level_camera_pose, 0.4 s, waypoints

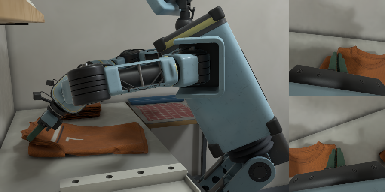R -428 394 1263, -69 71 -11, -15 0 99, 4. L -401 388 1035, -70 71 -8, -12 -1 99, 4. Base. Camera 1251, 0 23 97, 100 1 0
R393598566431571489485500599004 L400597509430571492488499599004 B500500500

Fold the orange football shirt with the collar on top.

R385605565430571490485499599000 L392603507430571491488500599000
